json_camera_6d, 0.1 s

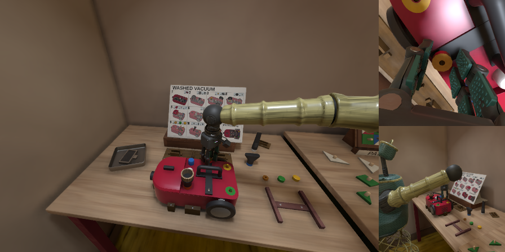R 95 155 644, 0 85 53, -82 31 -49, 38. Base. Camera 624, 0 -85 -52
{"arm": {"position": [0.095, 0.155, 0.644], "rotation": [0.579, 0.431, -0.692, -0.815, 0.308, -0.491], "gripper": 0.038}, "base": [0.000, 0.000, 0.000]}

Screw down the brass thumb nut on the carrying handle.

{"arm": {"position": [0.095, 0.155, 0.644], "rotation": [0.569, 0.435, -0.698, -0.823, 0.302, -0.482], "gripper": 0.018}, "base": [0.000, 0.000, 0.000]}
